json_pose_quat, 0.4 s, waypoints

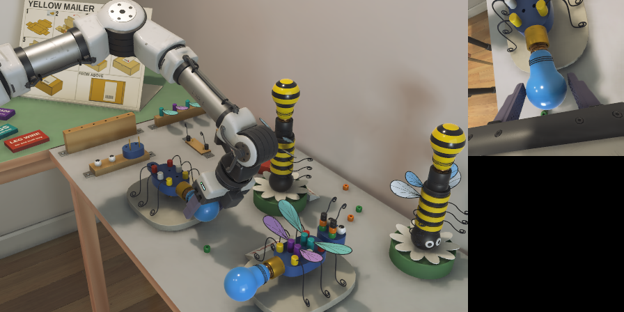R 638 -215 823, -16 52 -84, 98 1 -18, 68. Base. Camera 134 -984 1493, 52 69 -51, 80 -60 0
{"arm": {"position": [0.638, -0.215, 0.823], "rotation": [0.253, -0.691, -0.665, -0.126], "gripper": 0.068}, "base": [0.000, 0.000, 0.000]}

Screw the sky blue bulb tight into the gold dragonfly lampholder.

{"arm": {"position": [0.640, -0.215, 0.823], "rotation": [-0.035, -0.579, -0.709, -0.402]}, "base": [-0.001, 0.000, 0.000]}
